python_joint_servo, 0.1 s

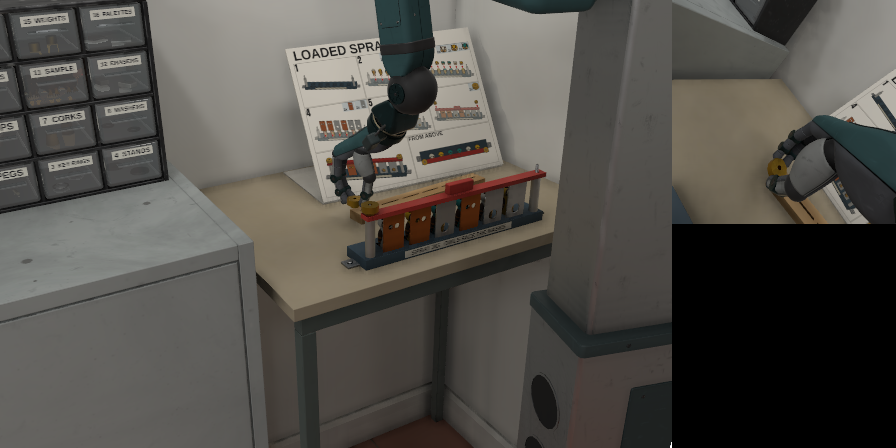R joints -30 85 106 -48 -2, 422 225 56, 2 -1 -100, 85 52 1, 21, tips 14 27 124, 24 62 125, 6 63 125. Torso joints 942. Base. Camera -722 516 551, 89 -20 -42, -23 -97 -2
arm.servo_j([-0.524, 1.480, 1.850, -0.841, -0.029])
arm.gripper.move(0.021)
arm.move_thumb(0.014, 0.027, 0.124)
arm.move_index(0.024, 0.062, 0.125)
arm.move_middle(0.006, 0.063, 0.125)
torso.move(0.942)
base.move(0.000, 0.000, 0.000)

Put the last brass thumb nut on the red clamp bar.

arm.servo_j([-0.415, 1.429, 1.993, -0.924, -0.027])
arm.gripper.move(0.006)
arm.move_thumb(0.015, 0.038, 0.122)
arm.move_index(0.023, 0.056, 0.123)
arm.move_middle(0.006, 0.059, 0.124)
